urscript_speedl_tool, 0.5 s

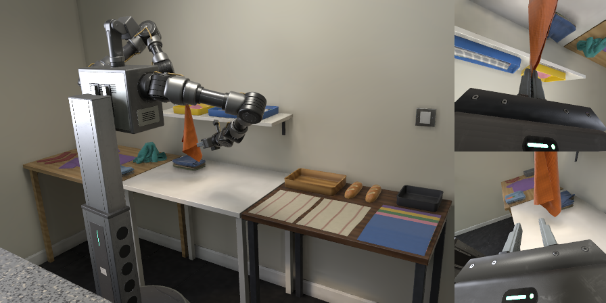R -156 550 2002, -62 31 72, 75 -4 67, 35. L -241 367 2198, 29 68 68, -93 2 37, 2. Base. Camera 1645, -2 29 96, 100 6 0

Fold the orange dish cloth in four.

speedl(in_tool([0.000, 0.001, 0.004, 0.00, 0.00, 0.00]), a=5) # right
rq_move(173) # right
speedl(in_tool([0.000, 0.002, 0.001, 0.01, 0.00, 0.03]), a=5) # left
rq_move(254) # left
set_base([0.000, 0.000, 0.000])
